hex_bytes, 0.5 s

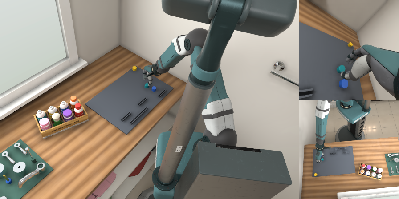R 90 954 989, 0 100 0, -36 0 93, 37, tips 15 21 124, 24 73 126, 7 73 126. Base. Camera 1013, 8 75 66, 99 -11 0

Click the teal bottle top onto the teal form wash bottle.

80880384B80580F7FD9C0800800800800800800800800800800800800
